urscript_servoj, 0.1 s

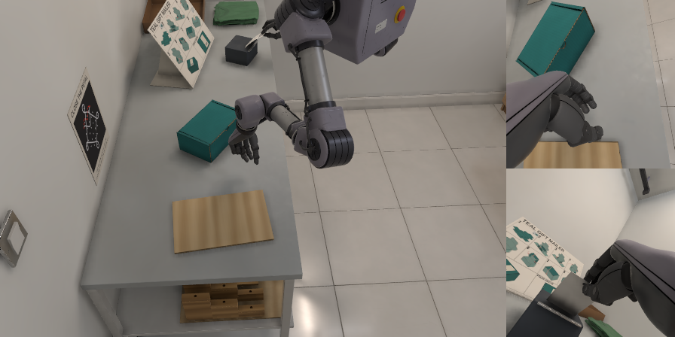R joints 4 17 79 139 -30 -120, 590 -224 148, 82 33 -47, 44 18 88, 0, tips 15 41 123, 21 52 125, 5 52 124, -12 43 56, -28 40 51. L joints -55 25 139 13 -70 9, 120 319 94, -42 7 -91, -89 16 42, 32, tips 15 -23 124, 23 -70 125, 5 -70 125, -11 -40 66, -27 -38 59. Torso joints 670. Base. Camera -618 1027 1110, 50 -48 -72, -70 -71 -2
servoj([0.0695, 0.3053, 1.3764, 2.4175, -0.5156, -2.1012]) # right
rq_move(255) # right
set_thumb([0.015, 0.041, 0.123]) # right
set_index([0.021, 0.052, 0.125]) # right
set_middle([0.005, 0.052, 0.124]) # right
set_ring([-0.012, 0.043, 0.056]) # right
set_little([-0.028, 0.040, 0.051]) # right
servoj([-0.9526, 0.4308, 2.4192, 0.2205, -1.2173, 0.1511]) # left
rq_move(171) # left
set_thumb([0.015, -0.023, 0.124]) # left
set_index([0.023, -0.070, 0.125]) # left
set_middle([0.005, -0.070, 0.125]) # left
set_ring([-0.011, -0.040, 0.066]) # left
set_little([-0.027, -0.038, 0.059]) # left
set_torso([0.670])
set_base([0.000, 0.000, 0.0000])

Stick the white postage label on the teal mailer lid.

servoj([0.0034, 0.3427, 1.5678, 2.3088, -0.4135, -1.9346]) # right
set_thumb([0.016, 0.052, 0.119]) # right
set_index([0.020, 0.045, 0.123]) # right
set_middle([0.005, 0.047, 0.121]) # right
set_little([-0.027, 0.040, 0.051]) # right
servoj([-0.9534, 0.4283, 2.4192, 0.2172, -1.2163, 0.1493]) # left
rq_move(170) # left
set_thumb([0.015, -0.023, 0.125]) # left
set_index([0.022, -0.070, 0.125]) # left
set_ring([-0.011, -0.040, 0.067]) # left
set_base([0.000, 0.000, 0.0001])
